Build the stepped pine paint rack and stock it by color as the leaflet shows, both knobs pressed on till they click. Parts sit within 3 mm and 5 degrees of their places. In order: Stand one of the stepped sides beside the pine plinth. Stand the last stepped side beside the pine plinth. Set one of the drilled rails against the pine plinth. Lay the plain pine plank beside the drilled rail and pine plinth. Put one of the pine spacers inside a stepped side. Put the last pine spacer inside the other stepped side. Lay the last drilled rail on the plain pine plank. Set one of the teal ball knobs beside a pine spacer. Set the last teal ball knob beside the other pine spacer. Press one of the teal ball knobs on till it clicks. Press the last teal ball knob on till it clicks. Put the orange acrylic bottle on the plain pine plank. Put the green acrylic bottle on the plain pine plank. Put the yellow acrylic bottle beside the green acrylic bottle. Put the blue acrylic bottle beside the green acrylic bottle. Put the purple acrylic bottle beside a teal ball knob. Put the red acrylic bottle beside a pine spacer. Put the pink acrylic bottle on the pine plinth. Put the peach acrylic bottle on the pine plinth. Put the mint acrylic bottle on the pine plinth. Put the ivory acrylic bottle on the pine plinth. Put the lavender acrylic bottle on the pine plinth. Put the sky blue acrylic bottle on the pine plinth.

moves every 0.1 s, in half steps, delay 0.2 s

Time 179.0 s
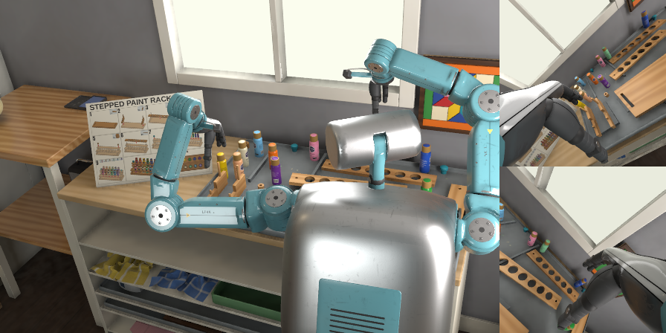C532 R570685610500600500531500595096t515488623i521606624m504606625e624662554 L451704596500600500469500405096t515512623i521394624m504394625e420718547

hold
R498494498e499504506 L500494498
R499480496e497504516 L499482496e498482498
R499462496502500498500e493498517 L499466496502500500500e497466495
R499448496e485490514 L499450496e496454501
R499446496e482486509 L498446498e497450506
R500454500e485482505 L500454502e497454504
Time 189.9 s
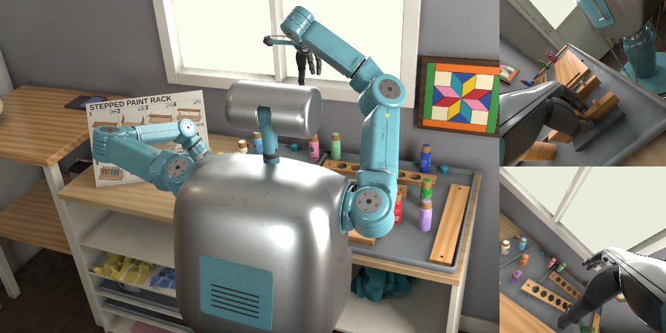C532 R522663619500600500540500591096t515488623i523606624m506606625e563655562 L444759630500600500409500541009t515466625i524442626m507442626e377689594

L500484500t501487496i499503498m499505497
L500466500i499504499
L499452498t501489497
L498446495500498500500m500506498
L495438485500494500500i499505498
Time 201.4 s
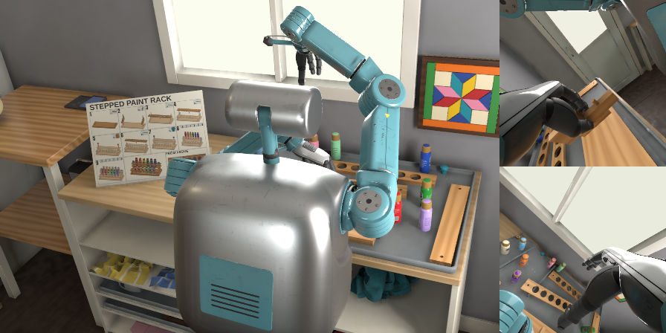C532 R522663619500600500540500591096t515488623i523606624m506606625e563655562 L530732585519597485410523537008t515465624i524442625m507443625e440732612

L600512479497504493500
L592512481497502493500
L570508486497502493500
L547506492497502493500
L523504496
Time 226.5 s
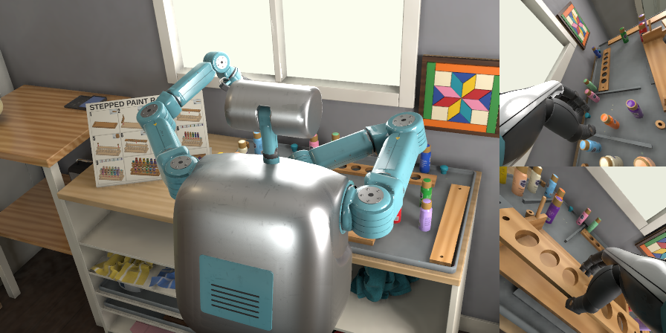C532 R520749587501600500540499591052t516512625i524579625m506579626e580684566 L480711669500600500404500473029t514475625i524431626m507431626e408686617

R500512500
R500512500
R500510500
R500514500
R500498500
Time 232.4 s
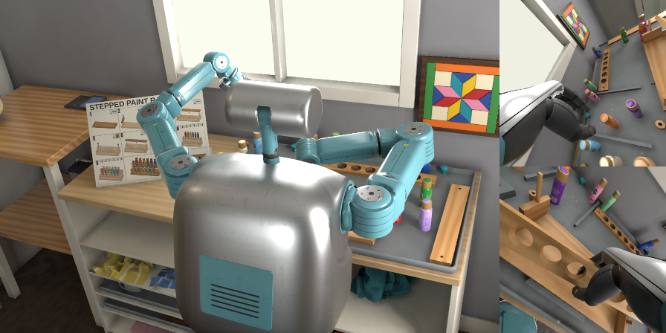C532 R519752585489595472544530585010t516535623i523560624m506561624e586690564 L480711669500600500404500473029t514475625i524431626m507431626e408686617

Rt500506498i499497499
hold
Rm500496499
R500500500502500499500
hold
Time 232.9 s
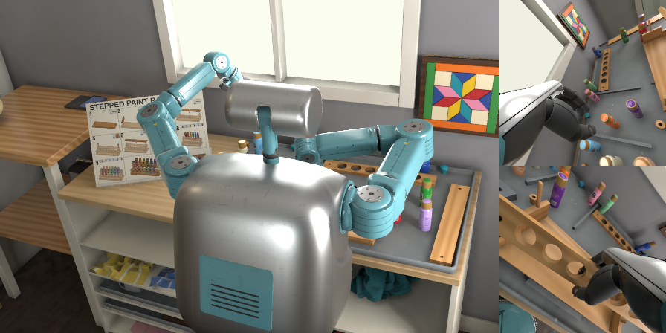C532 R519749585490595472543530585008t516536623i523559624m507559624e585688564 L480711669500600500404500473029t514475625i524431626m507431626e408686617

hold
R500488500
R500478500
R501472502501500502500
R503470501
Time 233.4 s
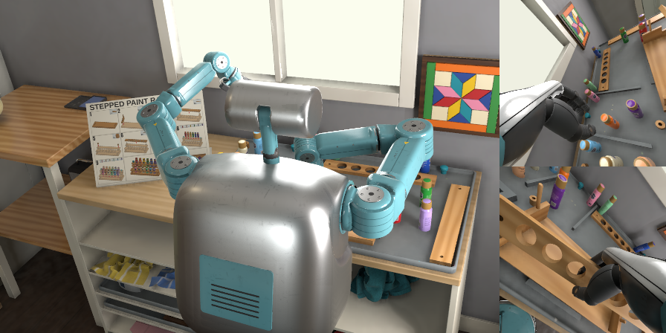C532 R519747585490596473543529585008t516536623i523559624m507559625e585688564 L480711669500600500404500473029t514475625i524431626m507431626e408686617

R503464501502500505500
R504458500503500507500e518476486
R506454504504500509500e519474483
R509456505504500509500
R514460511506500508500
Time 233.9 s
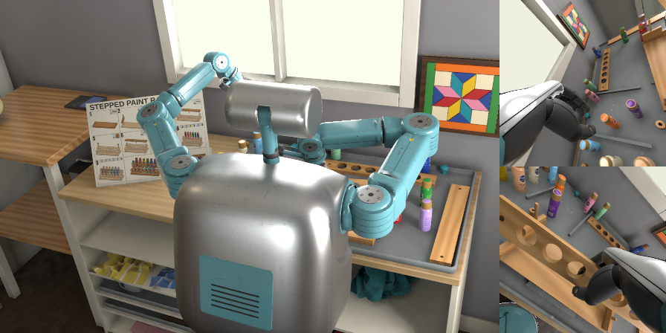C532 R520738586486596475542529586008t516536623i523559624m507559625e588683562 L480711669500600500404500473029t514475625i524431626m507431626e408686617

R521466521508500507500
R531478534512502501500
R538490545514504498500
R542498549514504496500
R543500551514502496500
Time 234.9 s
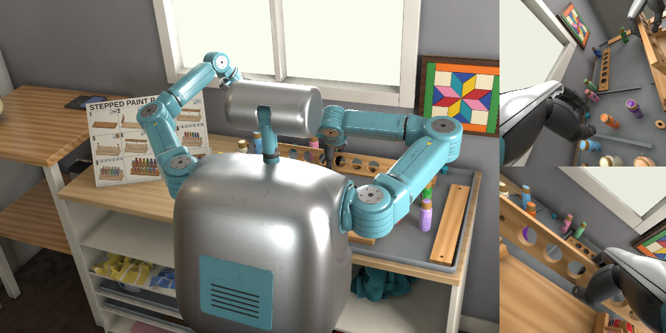C532 R537730606484599495544511589008t516536623i523559624m507559625e599682553 L480711669500600500404500473029t514475625i524431626m507431626e408686617

R536526545514502496500
R529536540
R521546532t501507498i500498500m499496498
R517554528502500499500
R512558521
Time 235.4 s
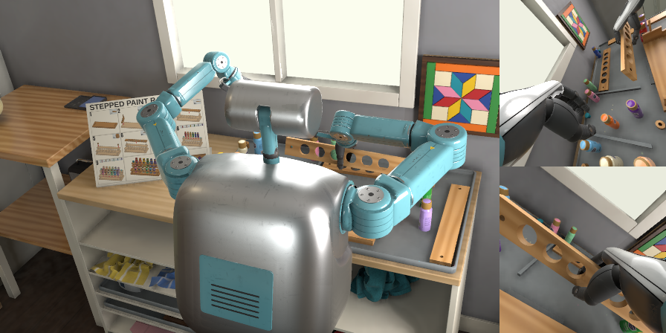C532 R546736618486599506546501589008t516536623i523559624m507559624e601686551 L480711669500600500404500473029t514475625i524431626m507431626e408686617

R507556516
R505552511e495522504
R502548505
R501544502
R500544500
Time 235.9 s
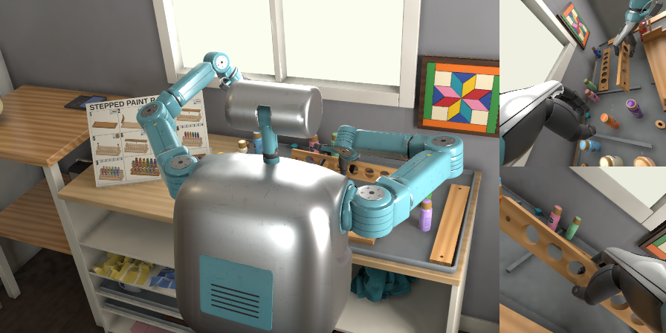C532 R548751623487599506546501589008t516536623i523559625m506558624e601694552 L480711669500600500404500473029t514475625i524431626m507431626e408686617

R500542500
R500536500
R500526500
R500514500
R500504500
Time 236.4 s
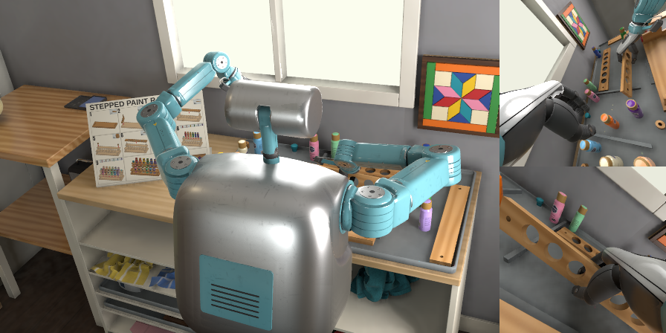C532 R548762623487599506546501589008t516536623i523559625m506558624e600700552 L480711669500600500404500473029t514475625i524431626m507431626e408686617

hold
hold
R502506499502492504500
R502512499504484505500
R502514499504486505500
R502510499501494502500t499505499m500497499
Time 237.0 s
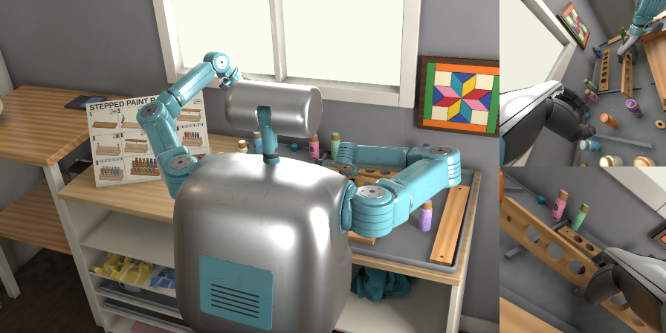C532 R548763623486599506544501590008t516536623i523559625m506558624e600702551 L480711669500600500404500473029t514475625i524431626m507431626e408686617

R501506502498500496500t500502500i500499500m500499500e496494506
R500500504498502495500t500499500i500501500m500501500
R501500506497502493500i500502500m500502500
R502500505497500493500t500501499i500499500m500499500
R500498504497500493500t500501500i500501500m500501500
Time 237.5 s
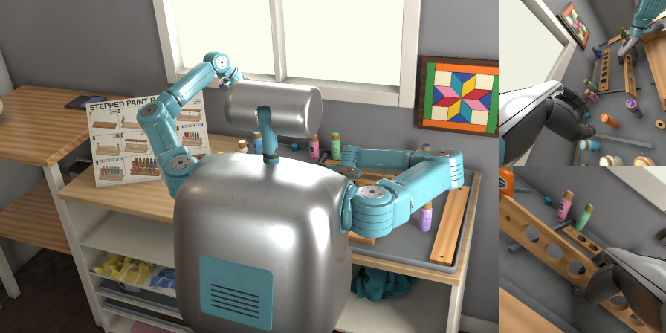C532 R549765623485599506539500592009t516535624i523559625m506558624e601702551 L480711669500600500404500473029t514475625i524431626m507431626e408686617

R500498504497502493500t500498500i500503500m500503500
R500498504497502493500t500490500i500511500m500511500
R502500504497502493500t500494500i500503500m500504500
R502500504497500493500t500492501i500506500m500507501
R501500506498500495500m500503501
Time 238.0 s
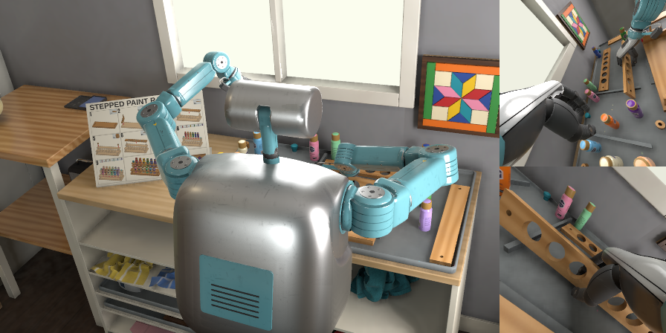C532 R549765624492600503540500592017t516531623i523564625m506563624e598701554 L480711669500600500404500473029t514475625i524431626m507431626e408686617

R501500506t499491501i500509500m500509501
R502500505t499498500i501502500m500503500
Rt500494500i501506500m500506500
R502500504t500499500i500501500m500502500
R502500505t500493500i500507500m500507500
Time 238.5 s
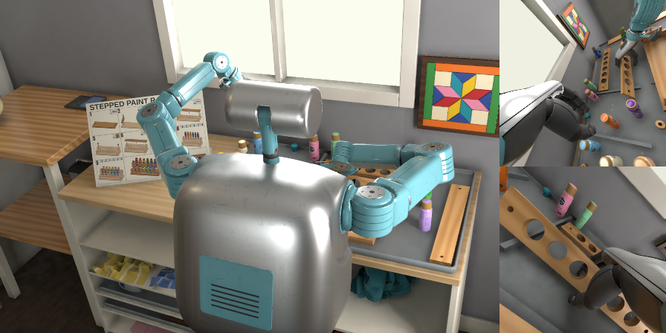C532 R550765626496600502540500591037t515521625i524573625m506573625e596700555 L480711669500600500404500473029t514475625i524431626m507431626e408686617

R502500505t500498500i500502500m500502500
R502500505t500493500i500506500m500506500
R502500505t500498500i500502500m500501500
R502500505t500493500i500507500m500507500
R502500504t500498500i500502500m500502500
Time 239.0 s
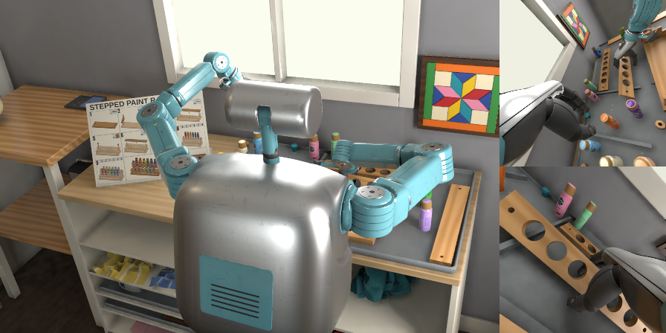C532 R550765627496600501540500591048t515516624i524578625m506578625e596700556 L480711669500600500404500473029t514475625i524431626m507431626e408686617

R502500504t500493500i500506500m500507500
R502500505t500498500i500502500m500502500
R502500505t500493500i500507500m500507500
R502500505i500505500
hold
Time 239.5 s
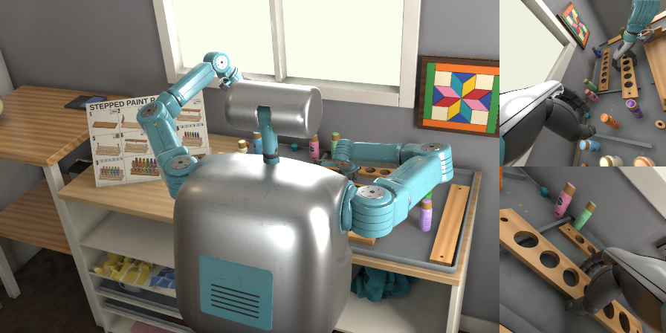C532 R551765628496600502540500591062t515508625i524585625m506586625e596700556 L480711669500600500404500473029t514475625i524431626m507431626e408686617

hold
hold
R498498496t500502500i500498500m500498500
R498494495502498499500t500504500
R499492494t500501500
R499494494t500502500i500498500m500498500
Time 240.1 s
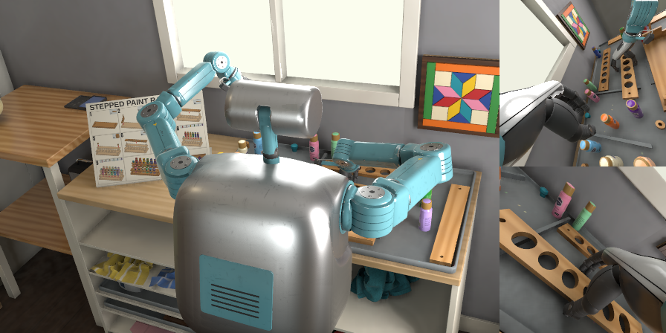C532 R551765629496600502540500591071t515504625i524590625m506590625e596701556 L480711669500600500404500473029t514475625i524431626m507431626e408686617

Rt500499500i500499500m500499500
Ri499500500
Ri500501500m500501500
Rt500504500i500495500m500495500
hold
Ri500495500m500495500
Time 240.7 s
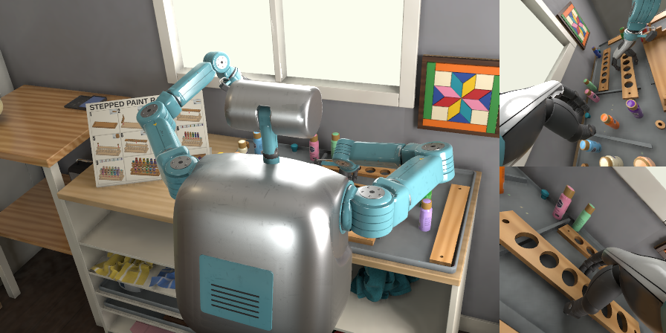C532 R551764628496600502540499592068t515505625i524588625m506588625e597700555 L480711669500600500404500473029t514475625i524431626m507431626e408686617

Rt500504500i500495500m500495500
Rt500504500i500495500m500495500
Rt500504500i500495500m500495500
Rt500499500i500499500m500499500
Rt500504500i500499500m500499500
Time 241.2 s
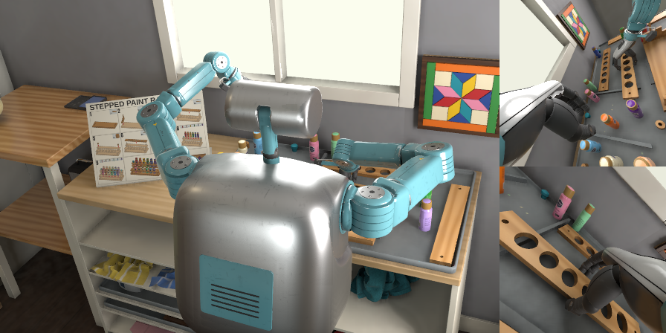C532 R551764628496600502540499592054t515511625i524579625m506580626e596700555 L480711669500600500404500473029t514475625i524431626m507431626e408686617

Rt501509499i500497500m500497499
Rt501512499i500496500m500496499
Rm500495499
Rt500511499i499493499m500493499
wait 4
R500490500
R499472498e501478502
R495450494
R485434485499500498500
R473420475
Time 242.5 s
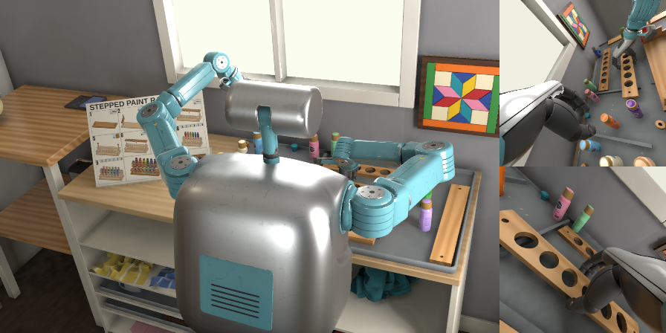C532 R551761627496600502540499592051t515512624i524578625m506579625e597698555 L480711669500600500404500473029t514475625i524431626m507431626e408686617

R465412465e498448501
R461412456e494444501
R457416449497500499500
R452426442497502499500
R447442432
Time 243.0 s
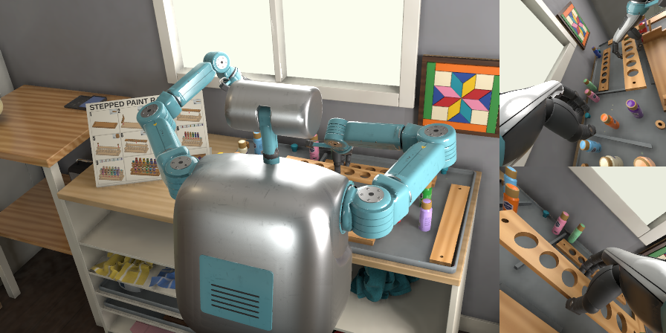C532 R544741620497600502540499592051t515512624i524578625m506579625e597686555 L480711669500600499404500473029t514475625i524431626m507431626e408686617

R444462424497502499500e477466512
R441486417497500497500e467472519
R443514416
R445540422
R454560437497500497500
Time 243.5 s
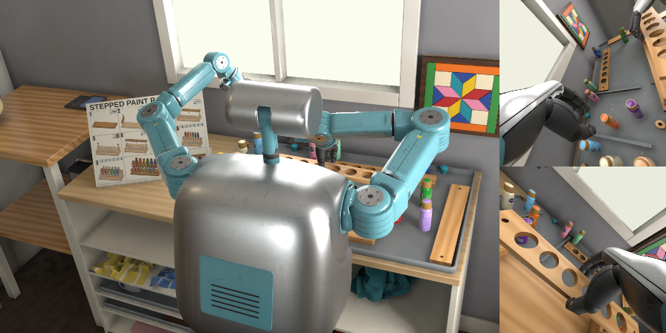C532 R530728601498600501541500591051t515512624i524578625m506579625e592677558 L480711669500600499404500473029t514475625i524431626m507431626e408686617

R465570456
R480568474
R491552489e485526511
R498532496
hold
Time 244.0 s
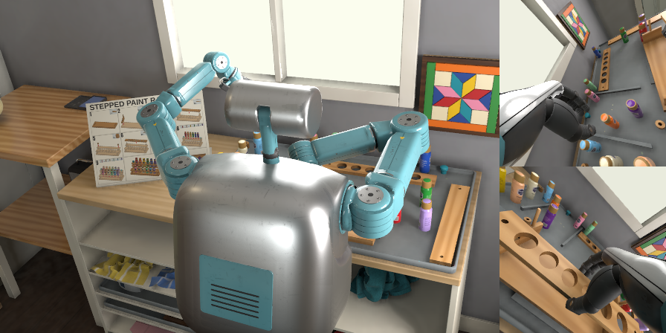C532 R520743587500600500540500591051t515512624i524578625m506579625e582684565 L480711669500600500404500473029t514475625i524431626m507431626e408686617

hold
hold
hold
hold
hold
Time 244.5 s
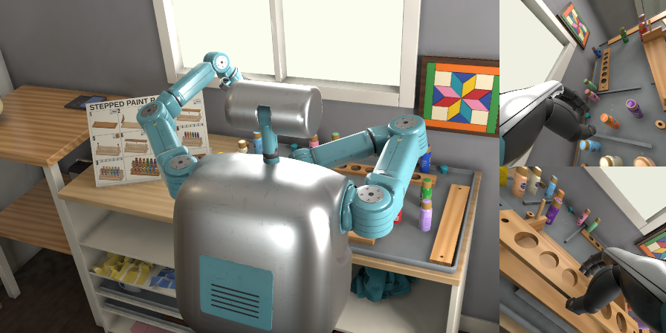C532 R520747586500600500540500591051t515512624i524578625m506579625e581686566 L480711669500600500404500473029t514475625i524431626m507431626e408686617

hold
R499506503
R500510504501500497500
R502512504
R501510502
R500506500
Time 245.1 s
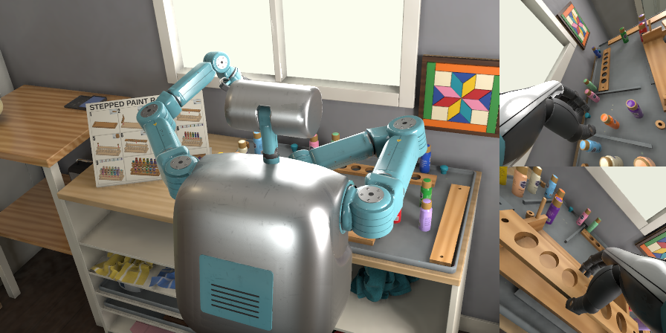C532 R520748587501600500540499592051t515512624i524578625m506579625e581686566 L480711669500600500404500473029t514475625i524431626m507431626e408686617

hold
hold
R500500500
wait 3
R501500497500502500500
R501502497
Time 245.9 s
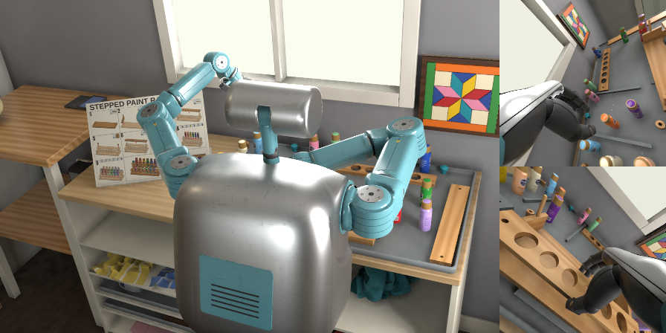C532 R520750587501600500540499591051t515512624i524578625m506579625e581687566 L480711669500600500404500473029t514475625i524431626m507431626e408686617

R500508500
R500510500
R500512500
R500510500
R500510500
